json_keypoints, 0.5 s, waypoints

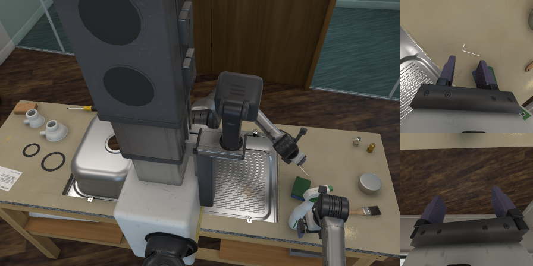R 447 45 260, -1 4 -100, 98 18 0, 94. L 423 443 101, 43 34 -83, 72 -69 9, 43. Base. Camera 186 -426 1273, -14 62 -77, 98 17 -3
{"right": {"points": [447.9, 40.4, 379.5, 391.0, 34.4, 259.6, 503.1, 55.2, 259.5]}, "left": {"points": [371.2, 401.5, 201.3, 445.6, 420.9, 103.9, 400.0, 464.7, 98.4]}, "base": [0.0, 0.0, 0.000]}

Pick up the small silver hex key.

{"left": {"points": [374.4, 411.0, 196.1, 449.4, 429.9, 99.0, 409.7, 479.4, 98.8]}}
